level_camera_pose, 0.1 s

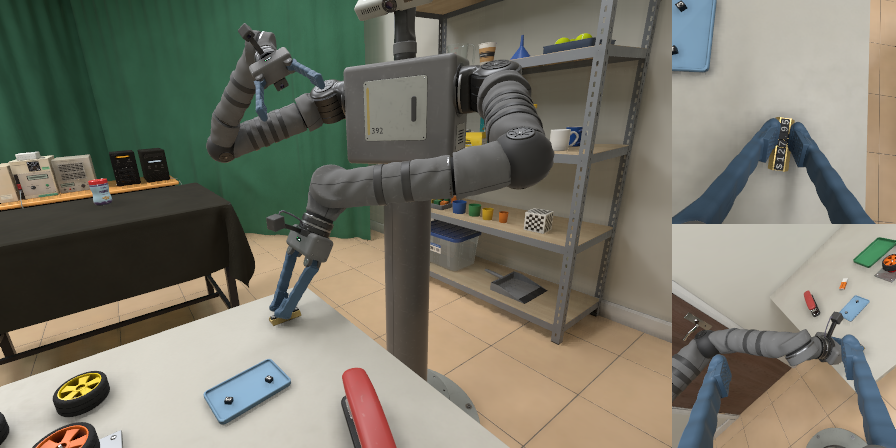R -94 -40 777, 35 51 -79, -90 41 -13, 124. L -128 354 591, -44 86 -27, -53 0 85, 10. Camera 1178, -2 30 95, 100 6 0
R476490444535551421410541487124 L468589398456586473447500585010

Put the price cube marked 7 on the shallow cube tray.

L468591398457586473447500585006
